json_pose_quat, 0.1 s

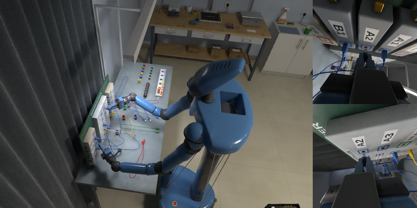R 729 -192 321, 70 71 0, 0 0 -100, 12. L 727 86 196, 71 -70 0, 0 0 100, 12. Base. Camera 240 1045 1686, 6 -70 -71, -99 -14 5
{"right": {"position": [0.729, -0.192, 0.321], "rotation": [0.653, -0.655, 0.268, -0.270], "gripper": 0.012}, "left": {"position": [0.727, 0.086, 0.196], "rotation": [0.652, 0.651, 0.273, 0.276], "gripper": 0.012}, "base": [0.000, 0.000, 0.000]}

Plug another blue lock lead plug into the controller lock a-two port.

{"right": {"position": [0.731, -0.191, 0.322], "gripper": 0.000}, "left": {"position": [0.729, 0.086, 0.196], "rotation": [0.652, 0.651, 0.273, 0.275], "gripper": 0.000}}
